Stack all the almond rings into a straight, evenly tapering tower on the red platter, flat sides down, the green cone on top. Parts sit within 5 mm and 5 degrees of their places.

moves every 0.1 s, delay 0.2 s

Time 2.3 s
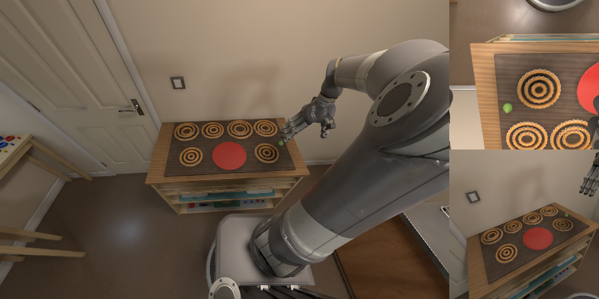C553 R591625366500600500400500501153t500408676i530590678m500590678r470590678e556526279

hold
Ri500503499r500503499
Ri500513494r500513494
Ri500520490r500520490
Ri500527483r500527483
Ri500521485r500521485
Ri500514489r500514489
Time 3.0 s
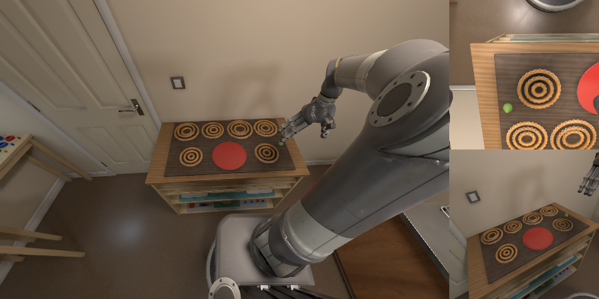C553 R591625366500600500400500501153t500408676i530606671m500590678r470606671e556526279

Ri500507494r500507494
hold
Rt500501500m500499500
R500499500t500509500m500491500
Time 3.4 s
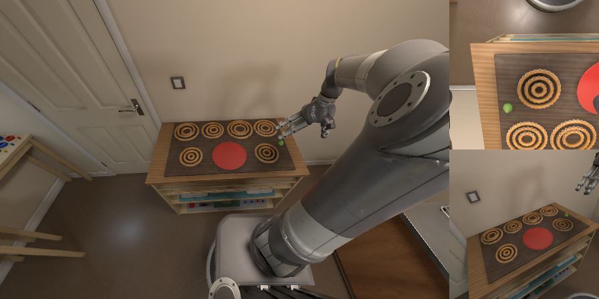C553 R591625366500600500400500501153t500407676i530624657m500590678r470624657e556526279

R500498500t500512500m500488500
Rt500511499m500489499
Rt500509499m500490499
Rt500507500m500489500
Rt500507500m500488500
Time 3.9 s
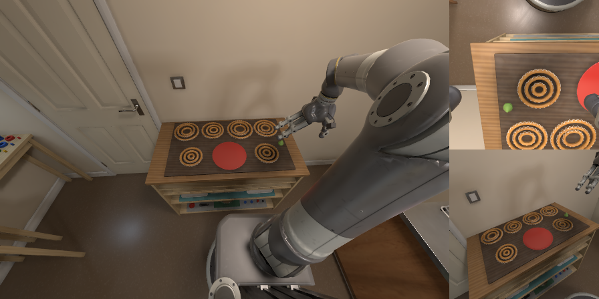C552 R591625366500600500400500501136t500419676i530625657m500578678r470625657e556525279

Rt500507500m500488500
Rt500507500m500488500 B503500505
Rt500508500m500488500 B512500518
Rt500508499m500488500 B523501536
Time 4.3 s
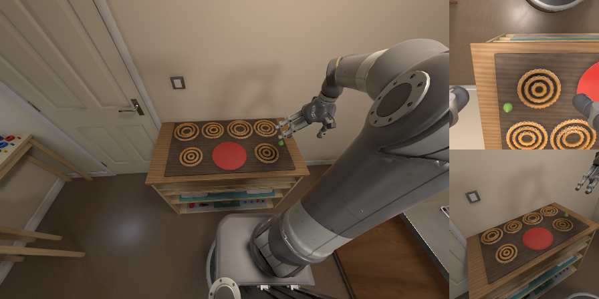C553 R591625366500600500400500501114t500427676i530625657m500564678r470625657e556525279

R498501504t500509500m500488497 B533501551
Rt500509500m500488491 B537502556
Rt500510500m500487485 B535502554
Rt500510500m500488486 B527501542
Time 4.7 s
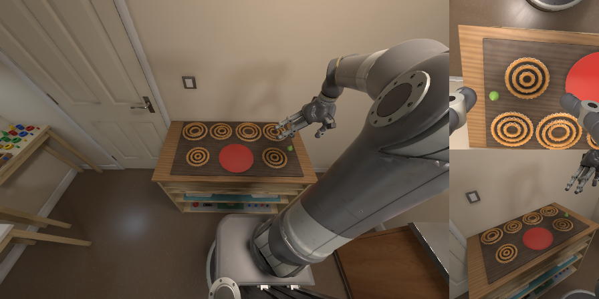C552 R590625366500600500400500501090t500436676i530625657m500549677r470625657e556525279

Rt500510500m500489491 B516501525
R501499497t500510495m500490496
R502499497t500512490m500490499
Rt500512485m500495500
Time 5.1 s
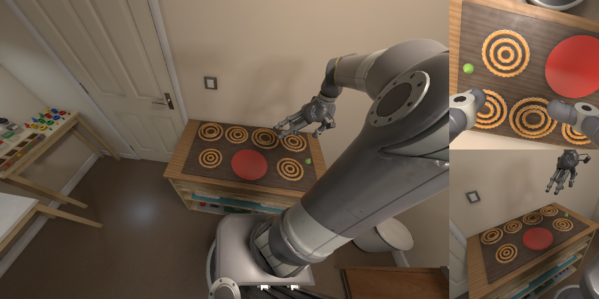C553 R591625366500600499400500501062t500447676i530625657m500532661r470625657e556526278

Rt500513486m500495500
Rt500510491m500495500
Rt500507496m500496500
Rt500505499
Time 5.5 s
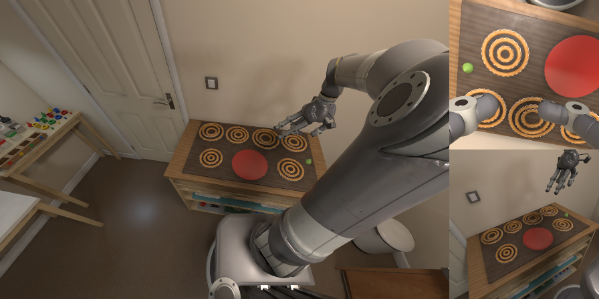C553 R591625366500600500400500501037t500463662i530625657m500523660r470625657e556526279

Rt500505501
Rt500507501
hold
Rt500505500
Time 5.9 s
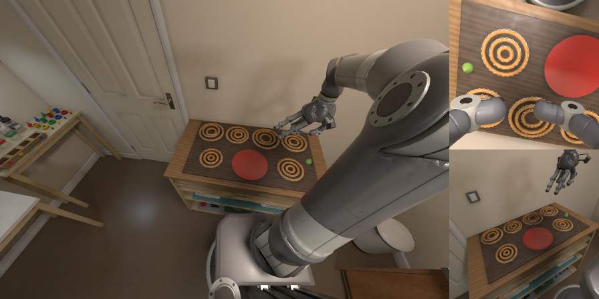C553 R591625366500600500400500501026t500471658i530625657m500520660r470625657e556526279

R500501501t500502498i500499501m500495498r500499501
R499503507500502500500t500503500i500501500m500499500r500501500
R497506513500505501500t500503498i500498502m500494497r500498502
R496512519500509501500t500501501i500499500m500502501r500499500
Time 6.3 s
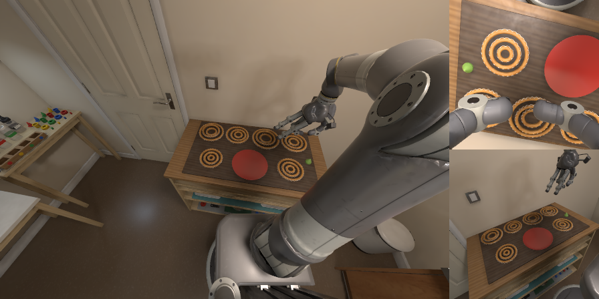C552 R591625367500600500400500501019t500477658i530625657m500519660r470625657e556526279

R496517523500511501500i500500499r500500499
R495522526501514501500t500500501i500504496r500504496
R494527528501516501500i500505496r500505496
R493530528501517502500
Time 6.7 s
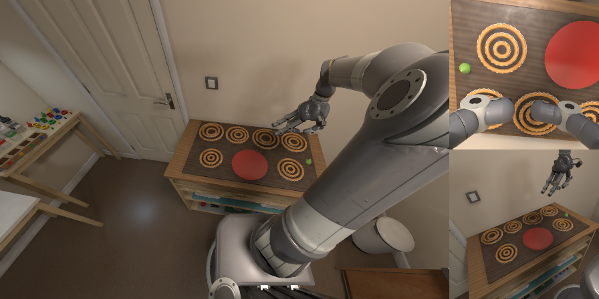C552 R589630374499600500401499513016t500478658i530620661m500517659r470620661e562528286

R494531527501518502500
R495531525502518501500i500501499r500501499
R496532524502518501500
R495533522502518502500
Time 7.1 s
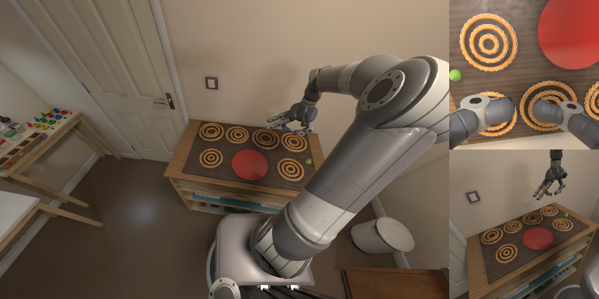C553 R587643386496600500408496539017t500478658i530625657m500519660r470625657e569535298

R495533522502518501500
R495533521502517501500
R496533520502517501500
R497534519503518501500
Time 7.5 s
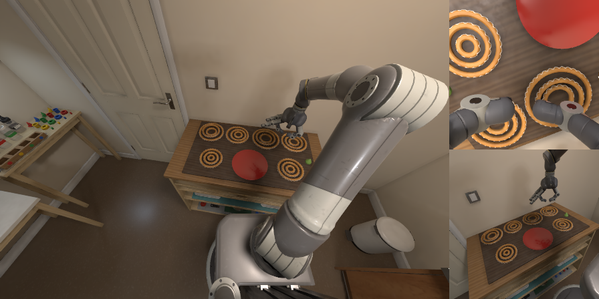C553 R585658397495600503422494563017t500478658i530625657m500519660r470625657e572542309

R496534519503518501500
R496534518503518501500
R496534517503518501500
R497535516502518500500
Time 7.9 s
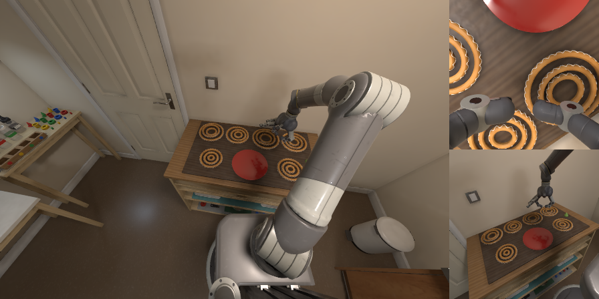C552 R583673406494600507442491581017t500478658i530625657m500519660r470625657e574550319

R497534515502517500500
R497534513503517500500
R498532511503516500500
R499526508503513500500
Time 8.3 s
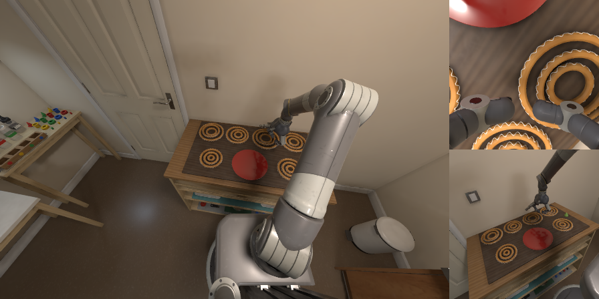C553 R581688413496599510466489594017t500478658i530625657m500519660r470625657e573559329

R499521505502511500500
R499515502501508500500
R500509501501504500500
R500504500501502500500
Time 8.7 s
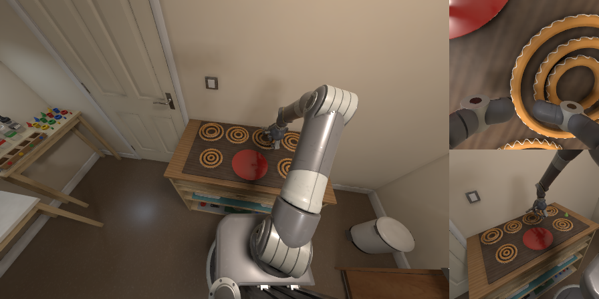C553 R581701417498599514487486598017t500478658i530625657m500519660r470625657e570566335

R500501499
hold
hold
R501510499
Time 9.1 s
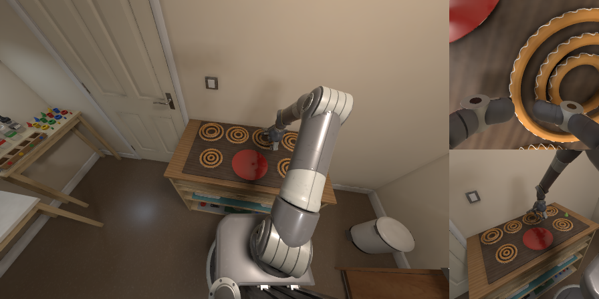C553 R581703417499599515492485599017t500478658i530625657m500519660r470625657e570567336

R501520498
R501521498
R500516500
R500511499
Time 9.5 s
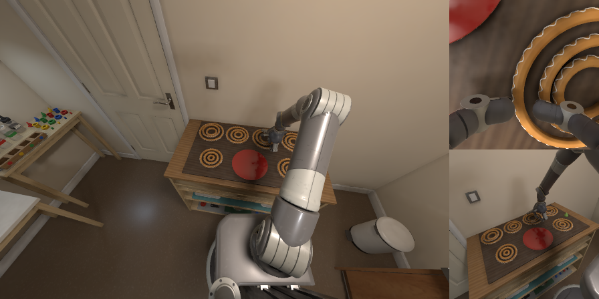C552 R581707417499599515492485599017t500478658i530625657m500519660r470625657e570569338

R500507497
R500504493
R501502491
R501500494
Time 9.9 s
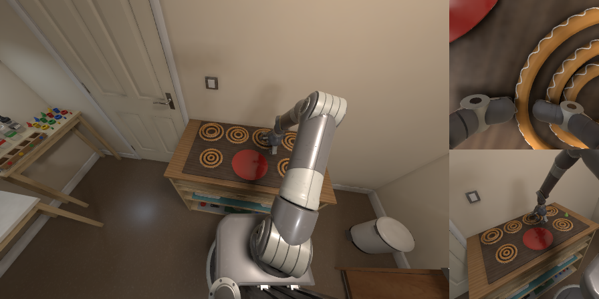C553 R581713416499599515491485599017t500478658i530625657m500519660r470625657e571572339

R500501499
R499503503
R499505504
hold
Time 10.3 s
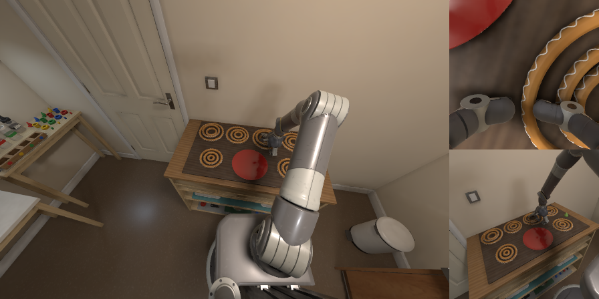C552 R581714414499599515492485598018t500478658i530625657m500519660r470625657e571571339

R500504502
hold
hold
R500502502t500499502
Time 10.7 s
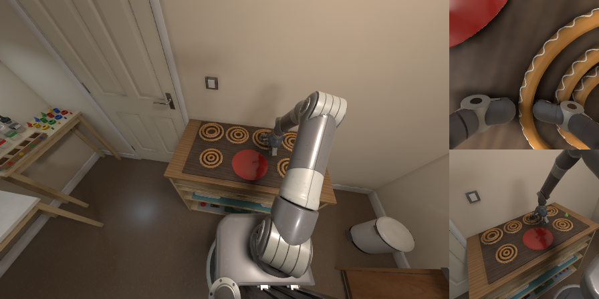C552 R581714415499599514492486599017t500479657i530625657m500519660r470625657e571572340

R500501502t500502502m500496500
Rt500504501m500495500
Rm500495500
Rt500504501m500495500
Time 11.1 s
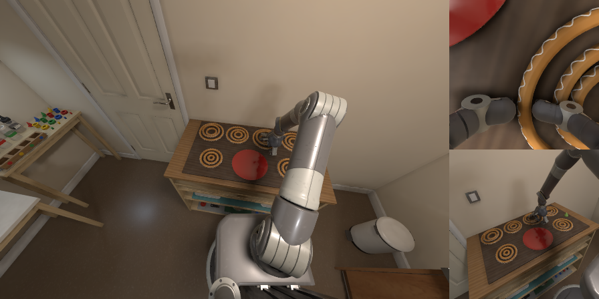C552 R581714415499599514492486599014t500480657i530625657m500517660r470625657e571572339

Rt500503501m500500499
R499501500t500500499m500497498
Rt500500499i500497503m500495497r500497503
R499501501t500501499i500496504m500493498r500496504
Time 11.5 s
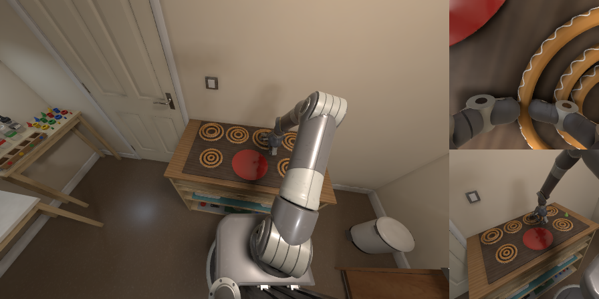C552 R581714415499599515492485599008t500484658i530625657m500515660r470625657e571572339

Rm500495498
Rt500502499i500497503m500495498r500497503
Rt500503499i500498502m500494497r500498502
Ri500498501m500493497r500498502
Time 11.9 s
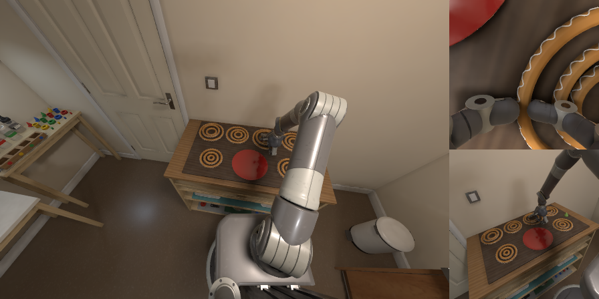C552 R581714415499599515492485599007t500483657i530620661m500513660r470620661e571572339

R500501501499499500500t500504498i500498502m500492496
R500500501498499500500t500505498i500498501r500498502
R500500502497500499500m500491496r500498501
R500499502496500499500t500506497i500501499m500490495r500497502
R499499502496500500500
